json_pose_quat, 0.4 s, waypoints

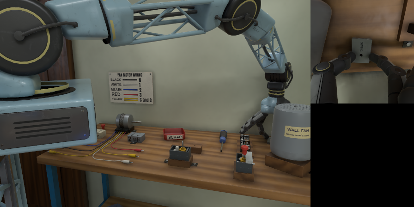R 920 283 30, 3 3 -100, -74 67 0, 31, tips 0 -28 176, 30 124 157, 0 26 178, -30 124 157. Base. Camera 170 -516 403, 26 94 -21, 96 -27 -3
{"arm": {"position": [0.920, 0.283, 0.030], "rotation": [0.021, -0.404, 0.915, 0.009], "gripper": 0.031, "thumb": [0.000, -0.028, 0.176], "index": [0.030, 0.124, 0.157], "middle": [0.000, 0.026, 0.178], "ring": [-0.030, 0.124, 0.157]}, "base": [0.000, 0.000, 0.000]}

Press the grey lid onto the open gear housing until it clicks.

{"arm": {"position": [0.920, 0.283, 0.027], "rotation": [0.019, -0.403, 0.915, 0.010], "gripper": 0.012, "thumb": [0.000, -0.022, 0.176], "index": [0.030, 0.125, 0.157], "middle": [0.000, 0.019, 0.178], "ring": [-0.030, 0.124, 0.158]}}
